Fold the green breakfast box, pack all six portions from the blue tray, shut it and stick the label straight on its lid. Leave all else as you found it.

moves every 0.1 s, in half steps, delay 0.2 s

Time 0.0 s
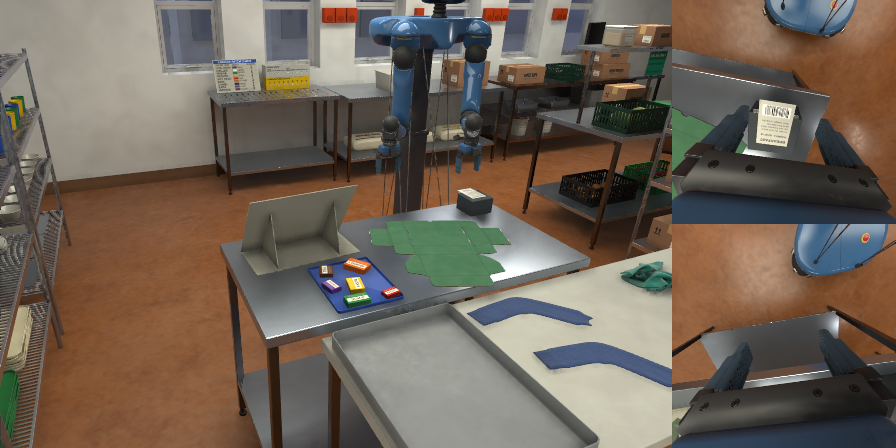C525 R564699824500600500591500541094e583666897 L655692810500600500591500541094e670650887

hold
B501498499
B505493497
B510486494
B515480491
B519473488
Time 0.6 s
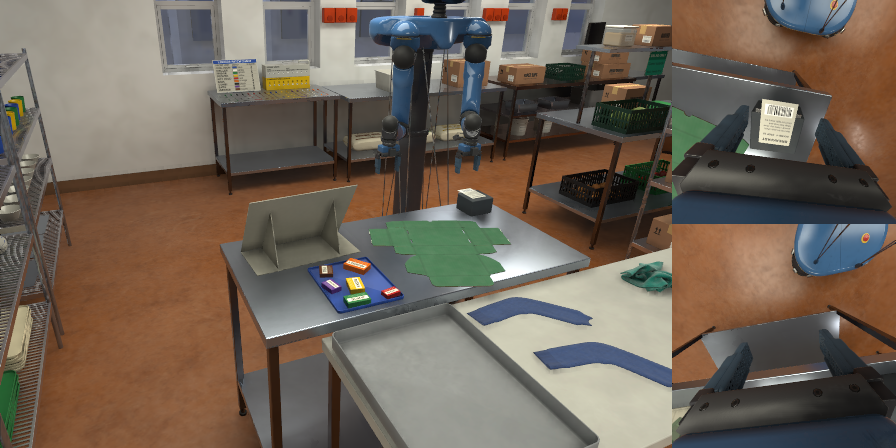C525 R562699823500600500591500540094e582666896 L653692809500600500591500540094e669650886

B523467486
B526462484
B529458482
B531454480
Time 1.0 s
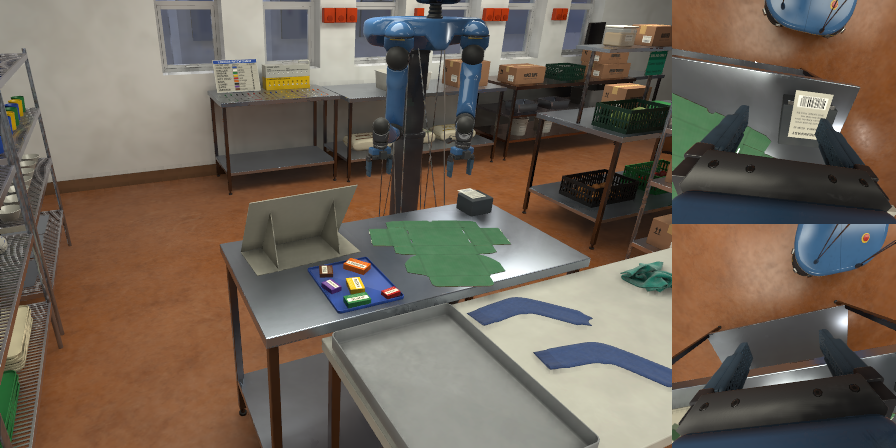C525 R549699811500600500593500537094e574666885 L640692794500600500593500537094e660650872

B533452479
B535450478
B536448477
B535448477
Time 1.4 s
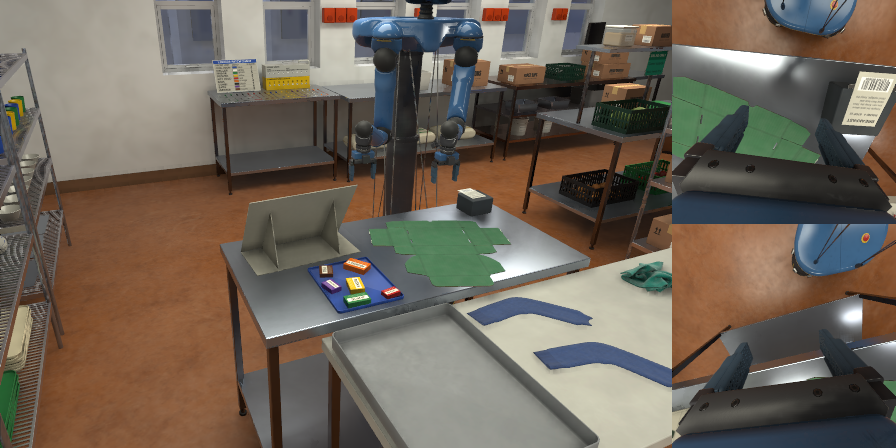C525 R529699795500600500595500531094e558666868 L618692772500600500595500531094e644650849

B534450478
B533452479
B531454480
B529458481
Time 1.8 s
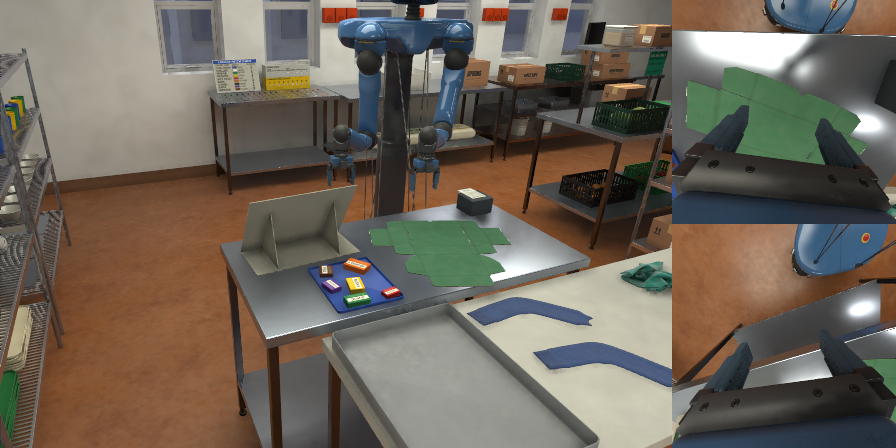C525 R504699778500600500597500524094e539666849 L591692749500600500597500524094e623650825

B526463484
B523468486
B519473488
B514480491
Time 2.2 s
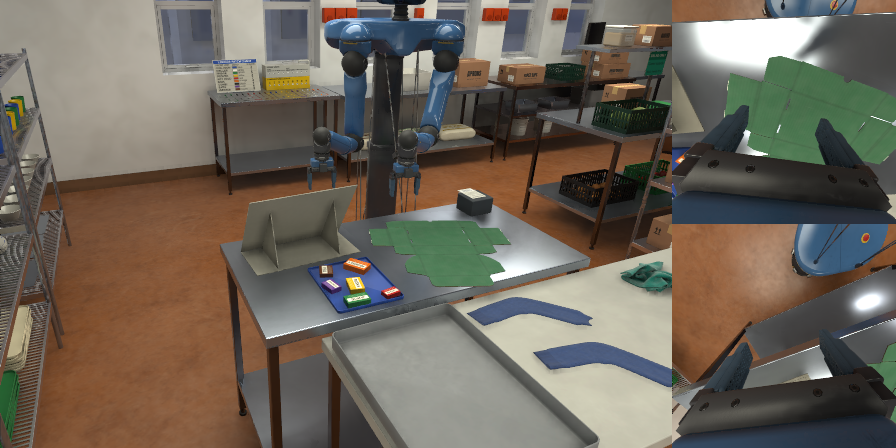C525 R484699766500600500598500519094e522666835 L569692732500600500598500519094e605650805

B509487494
B505493497
hold
hold
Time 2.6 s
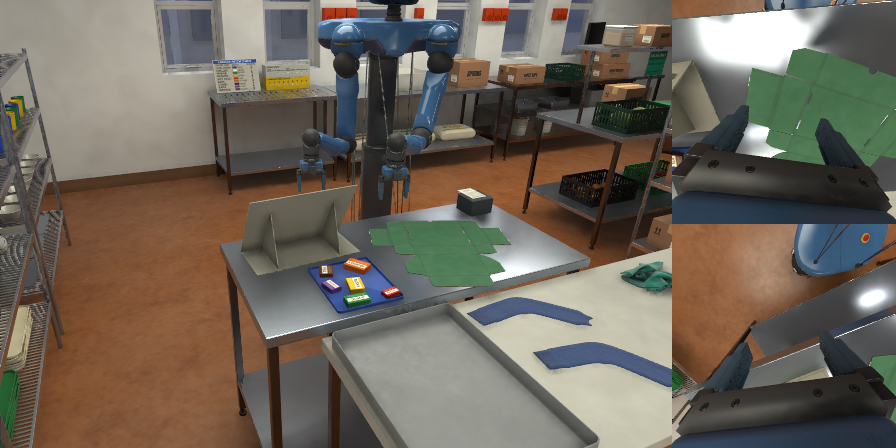C525 R475700761501600500599499516094e513666828 L559693725500600500599500516094e595650796

hold
hold
hold
hold
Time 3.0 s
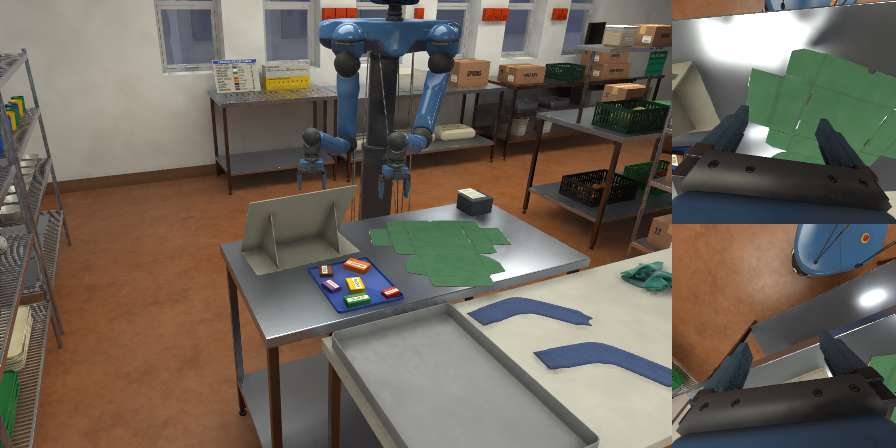C525 R475699762500600500599500516094e513666827 L560692726500600500599500516094e594650795

hold
hold
hold
hold
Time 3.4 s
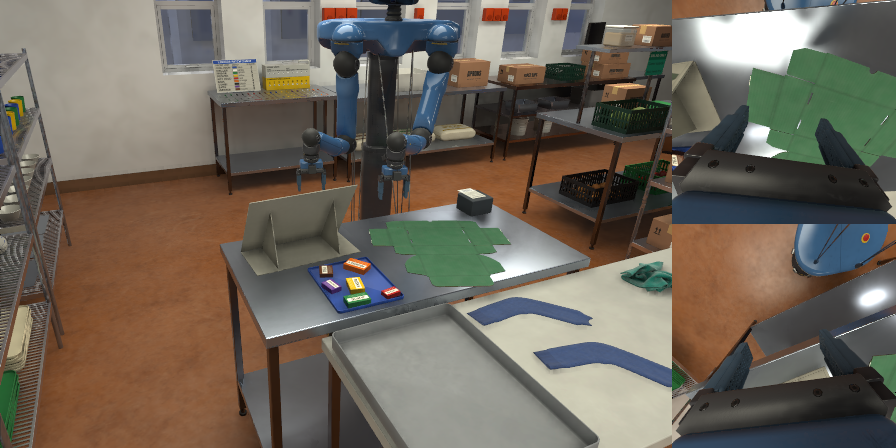C525 R475699761500600500599500516094e513666827 L559692725500600500599500516094e594650795

R500512500e500512500 L500512500e500512500
R500528500e500528500 L500528500e500528500
R500538500e500538500 L500538500e500538500
R500536500e499540498 L499536498e500540500
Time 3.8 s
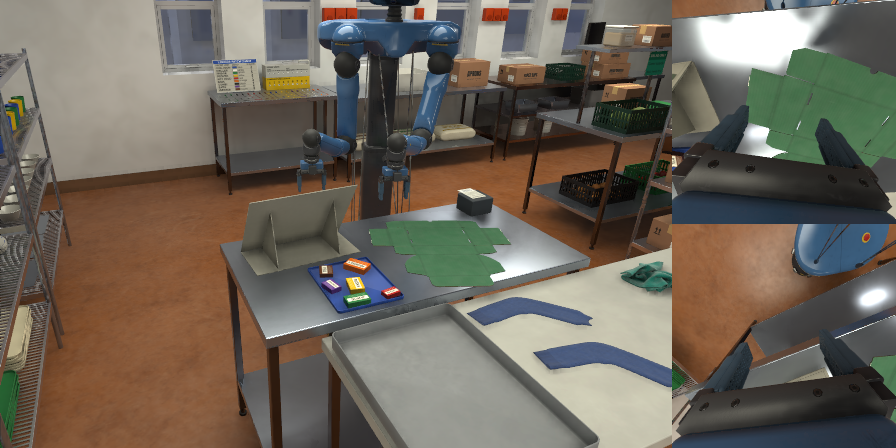C525 R475701762500600500599500516094e513667827 L560694725500600500599500516094e594650795

R500528500e499532498 L500528500e500530500
R500512500e499514498
hold
hold
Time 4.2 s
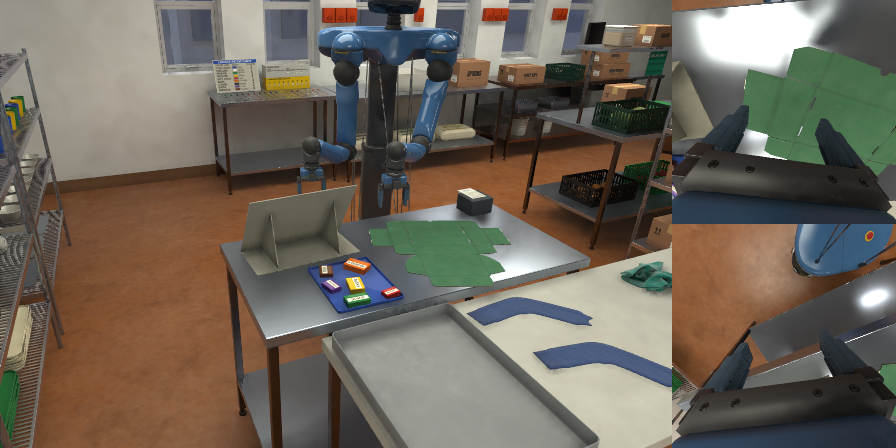C525 R475708761500600500599500516094e513675827 L560701725500600500599500516094e594659795

hold
hold
R544508489500502500460 L540516495500502500500
R589514477500504500460 L580530491500504500500
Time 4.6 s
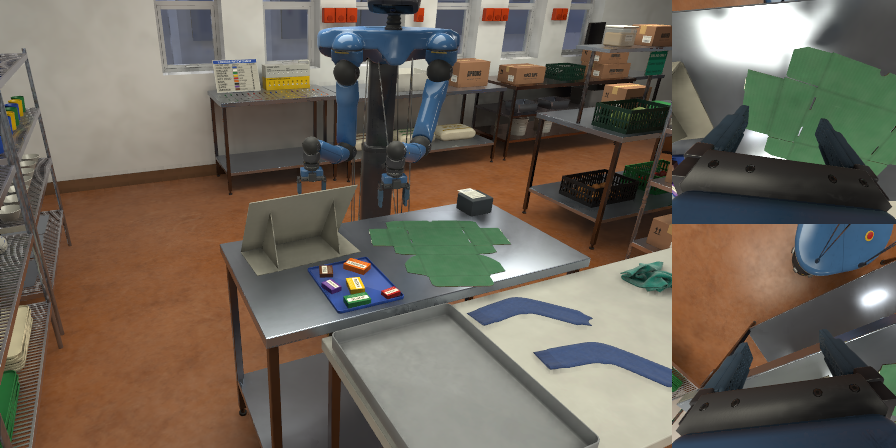C525 R475708762500600500599500516094e513675827 L560701725500600500599500516094e594659795

R606516476500504500460 L596532490500504500500
R607516477500504500500 L596532490500504500500
R606516476499504498500 L593532489500504500500
R604516475499504498460 L590532488500504500500
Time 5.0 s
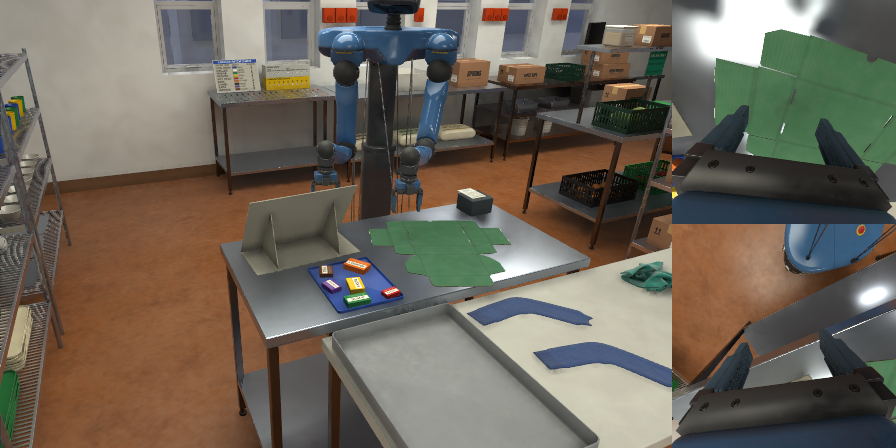C525 R493711757499600500599501514092e513675831 L576707724500600500599500514094e601662798

R601516474499504498460 L590532488499504498500
R603516473499504498460 L591532490499506498500
R605516474499504498460 L591532490
R606516476499506498500 L593532489500504500500
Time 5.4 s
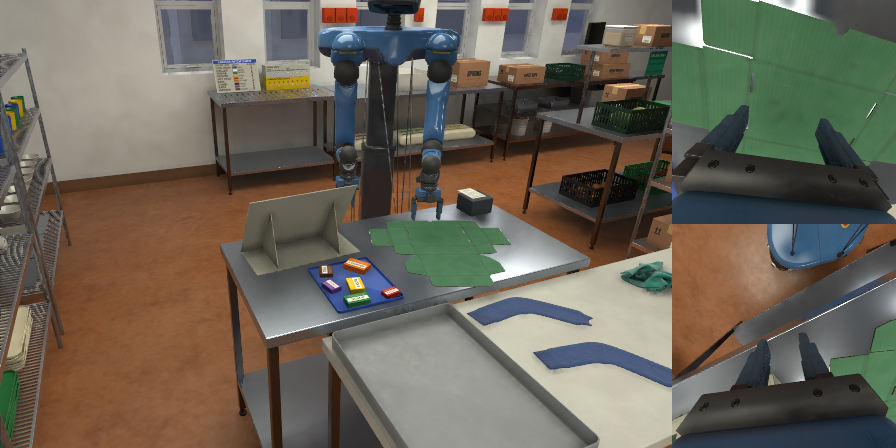C525 R516715752499600500599501511034e511675830 L596715721500600500599500510094e609664799

R605516474 L593532489500504500500
R601520474499504498500 L587532490500504500500
R586538479 L559540493499504498500
R562550485501504497500 L530544496
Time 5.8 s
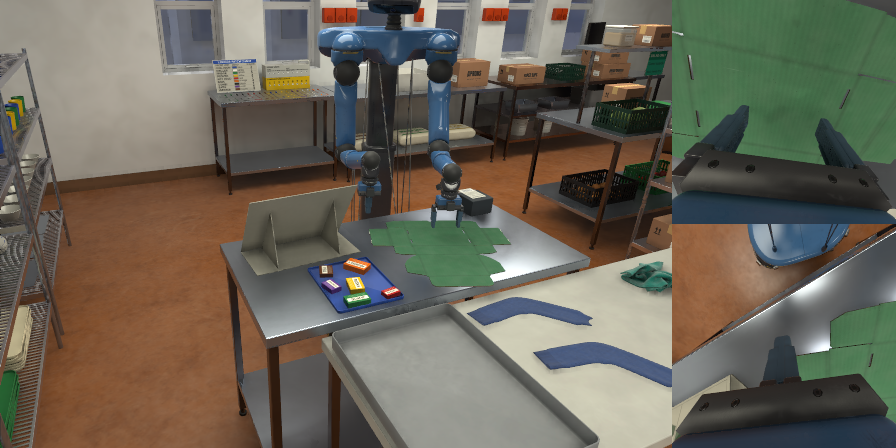C525 R539719746499600500600501508000e512675821 L617722719499600500600501507094e616664799

R532534493 L511538499
R510512497499500498500 L501528502
L498522501
L499520503
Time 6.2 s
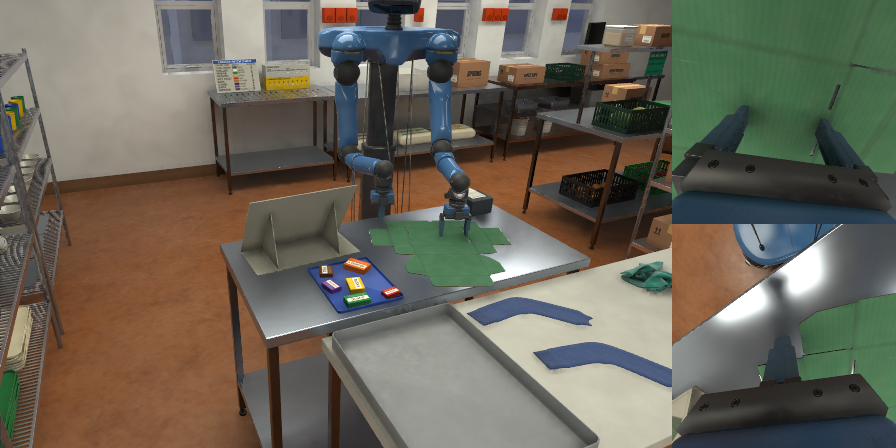C525 R550727744499600501600501505000e516674815 L624731718500600500600500505094e620663797

L499522503
hold
R502502495
hold
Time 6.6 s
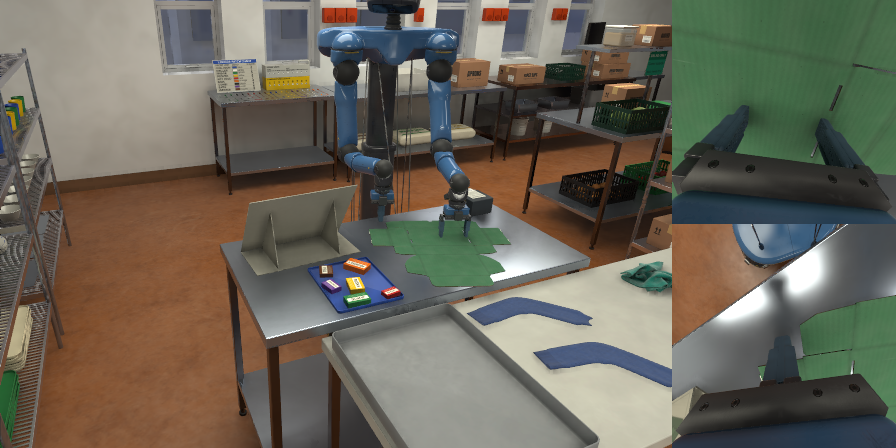C525 R550727744500600500600500506000e515674815 L624731718500600499600500505094e620663797

hold
hold
R502502495
R503502492
hold
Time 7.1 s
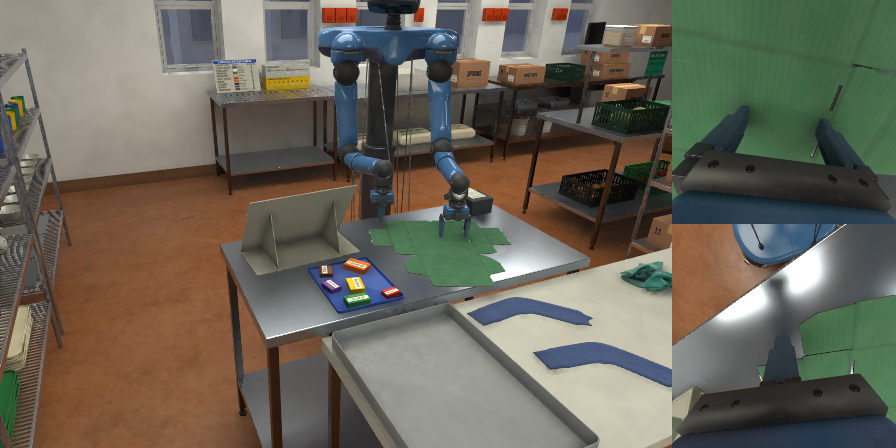C525 R550727744500600500600500506000e515674815 L624731718500600500600500505094e620663797

hold
hold
R504518494
R507534492
